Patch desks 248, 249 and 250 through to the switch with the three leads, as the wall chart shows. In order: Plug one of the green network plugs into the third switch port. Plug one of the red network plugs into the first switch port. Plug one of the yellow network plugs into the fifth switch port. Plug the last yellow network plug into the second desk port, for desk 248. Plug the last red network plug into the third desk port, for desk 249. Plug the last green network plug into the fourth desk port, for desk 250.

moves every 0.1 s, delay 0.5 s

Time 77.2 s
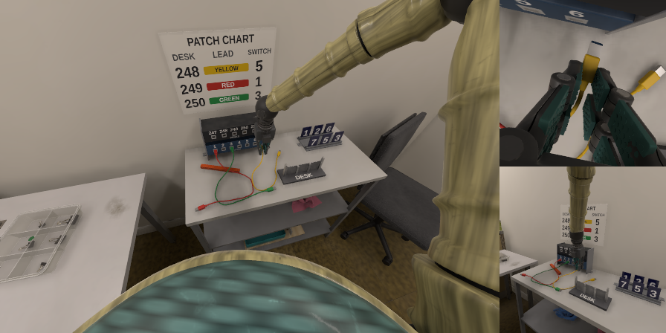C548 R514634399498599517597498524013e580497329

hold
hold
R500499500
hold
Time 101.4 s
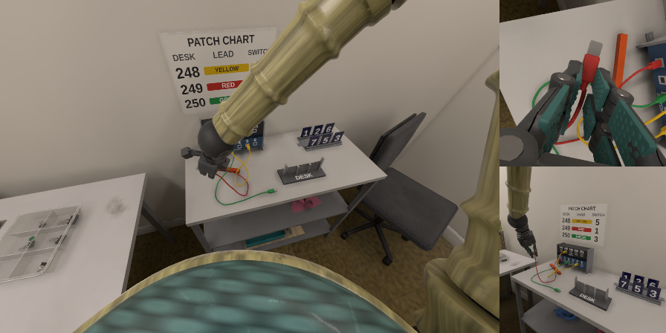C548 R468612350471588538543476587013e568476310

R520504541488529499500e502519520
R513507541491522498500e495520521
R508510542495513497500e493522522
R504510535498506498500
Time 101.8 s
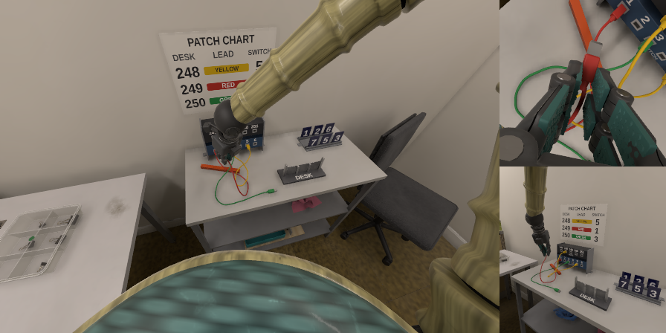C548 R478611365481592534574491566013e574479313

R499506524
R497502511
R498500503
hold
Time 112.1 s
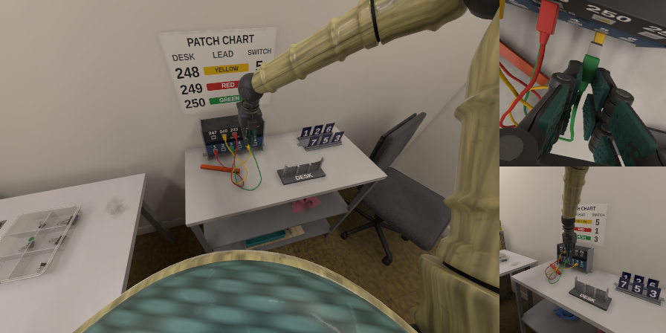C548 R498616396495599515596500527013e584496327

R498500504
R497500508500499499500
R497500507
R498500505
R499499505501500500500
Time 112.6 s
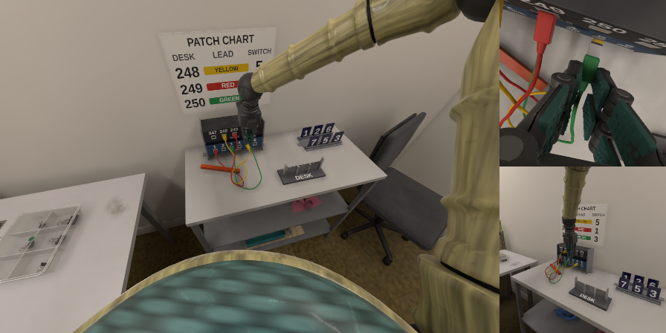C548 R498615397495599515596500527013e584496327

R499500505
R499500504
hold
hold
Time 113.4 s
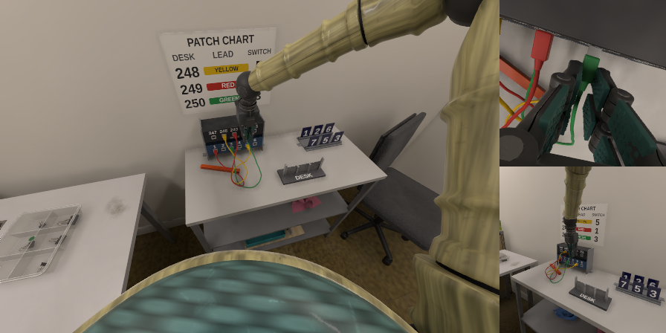C548 R497616401496599516596499528013e582498329

R496500512
R497500510
hold
R498501506
R499501502e504500499
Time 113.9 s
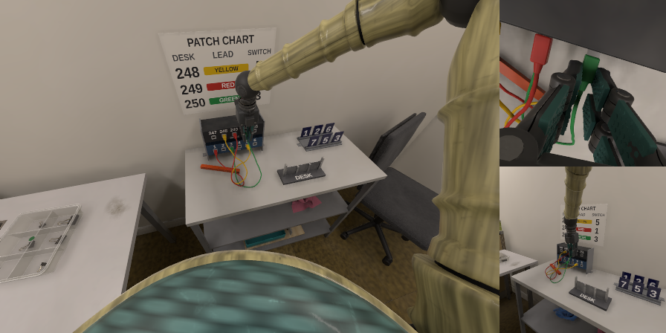C548 R497616402497599515596499528013e581499331

R500500499e505499498
R500500498e503498498
R500500497e502499498
Re501499499
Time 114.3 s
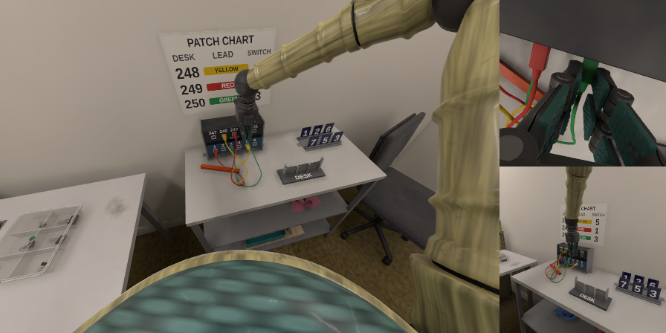C547 R496615404497599514596499528014e580500331

hold
hold
hold
R500499499500500500500
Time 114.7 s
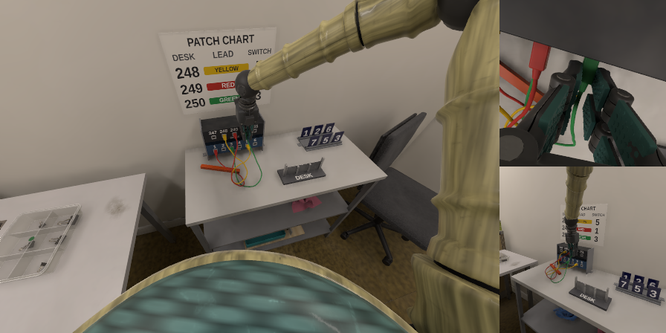C548 R497616403496599516596499528013e581499330

hold
hold
hold
R500500500
hold
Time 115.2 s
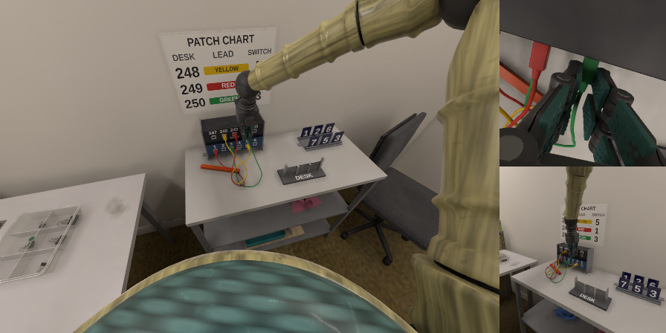C548 R497616403496599516596499528013e581499330

hold
hold
R500500500500500500511
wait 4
R500494497
R501485494
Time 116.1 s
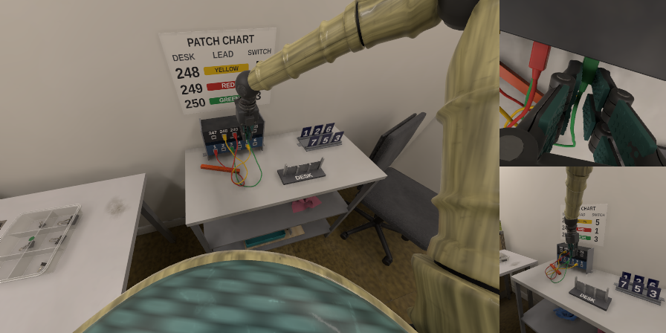C548 R497616403496599516596499528021e582499330

R505478486501500501500
R510476475503500501506e518479477
R515477474507500502500
R519479482513500504512
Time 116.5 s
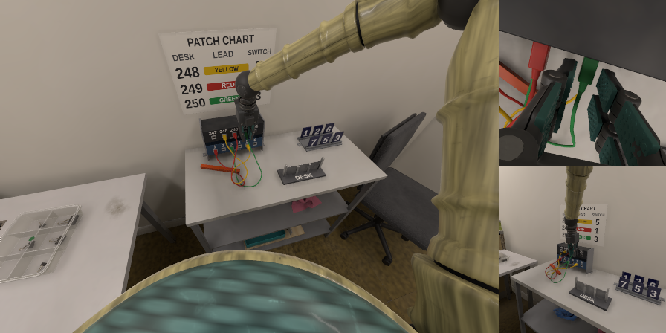C548 R497616403496599516596499528025e581499330

R522480488516500505500
R525479490517500505503e513468456
R530475489512500502500e521476459
R536470488503500499500
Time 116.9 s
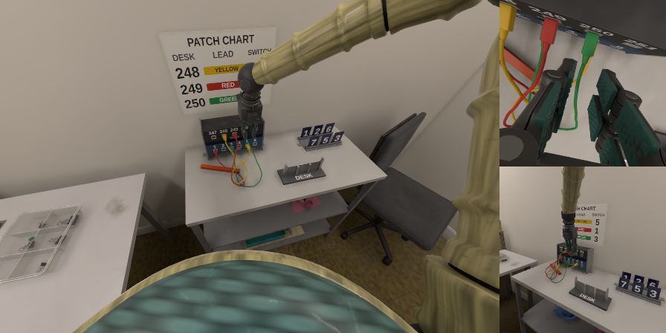C548 R500607395495598520596499528030e586493323

R538470490497500498500
R537471491494500499500
R530476492493500499500e539510484
R522482494e529509489
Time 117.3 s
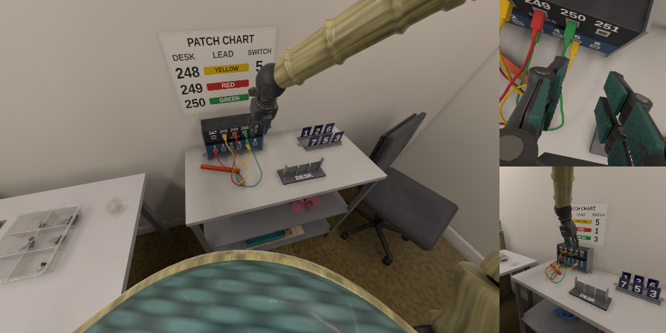C548 R512596389488589543596499528040e596476302

R512491498498500500500e515505493
R504496500499500500500
R500499500
hold
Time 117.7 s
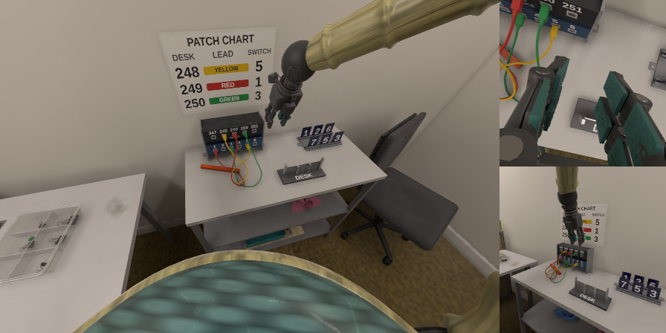C548 R527584385489592538596500528040e614478291

hold
hold
hold
hold
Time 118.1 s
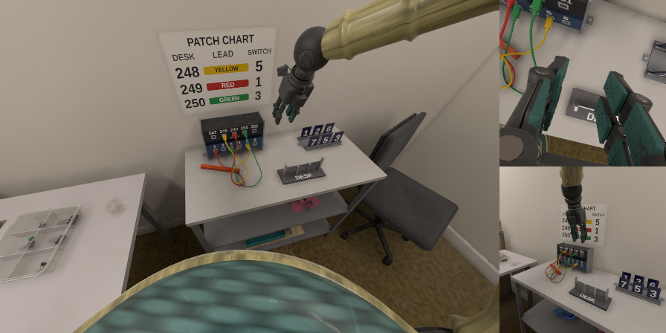C548 R531581384489593536596500528040e618479289

hold
hold
hold
hold
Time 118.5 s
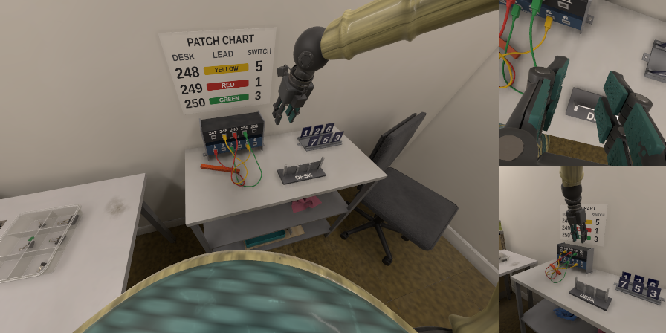C548 R530581384489593536596500528040e618479289

hold
hold
hold
hold
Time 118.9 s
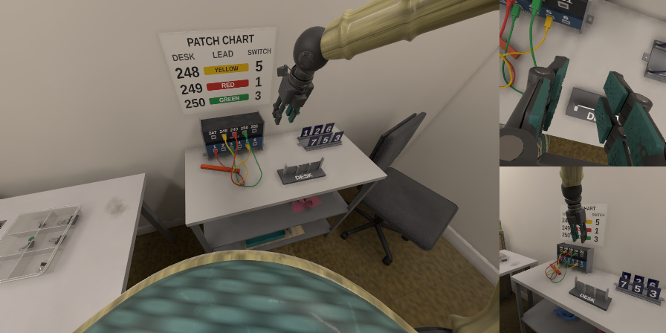C548 R530581384489593536596500528040e618479289

done
